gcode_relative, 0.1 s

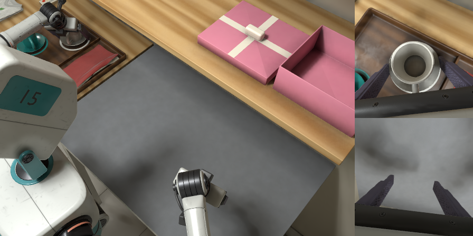R 416 -271 150, 38 11 -92, -30 95 0, 100. L 522 689 30, 34 32 -88, 69 -73 0, 121. Camera 79 -535 1140, 37 43 -82, 75 -66 -1

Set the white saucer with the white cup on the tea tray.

T2 G91 G1 X0.0 Y0.0 Z0.0 A0.0 B0.0 C0.0 S128.0
